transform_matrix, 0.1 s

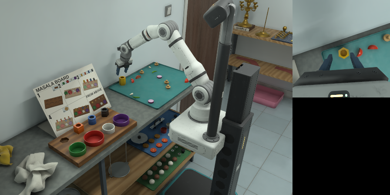R 732 -49 109, 34 -8 -94, -24 -97 0, 58. Base. Camera -558 1334 1043, 52 -68 -52, -79 -61 1
matrix: 0.910 -0.242 0.337 0.732 -0.229 -0.970 -0.080 -0.049 0.347 -0.004 -0.938 0.109; gripper: 0.058
base: 0.000 0.000 0.000

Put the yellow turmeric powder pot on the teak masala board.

matrix: 0.908 -0.243 0.342 0.740 -0.227 -0.970 -0.085 -0.059 0.352 0.000 -0.936 0.096
